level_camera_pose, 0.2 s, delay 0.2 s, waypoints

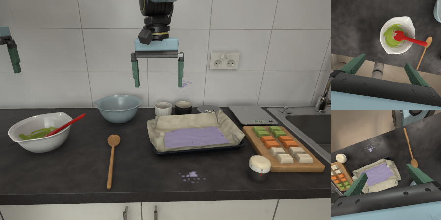R -19 176 595, 3 100 1, -100 3 5, 110. L -508 152 647, 0 100 0, 100 0 4, 110. Camera 463, 0 40 92, 100 -1 0
R495544399503600501400503505110 L373538412500600500600500504110

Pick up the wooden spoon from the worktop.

R500552392503600500400503505110
